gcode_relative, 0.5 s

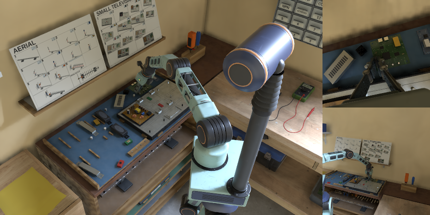R 459 -647 37, 36 -23 -90, -54 -84 0, 7. Base. Camera 126 856 1299, 9 -73 -68, -99 -14 1

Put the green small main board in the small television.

G91 G1 X-1.3 Y-0.2 Z19.0 A0.0 B0.0 C0.0 S0.2
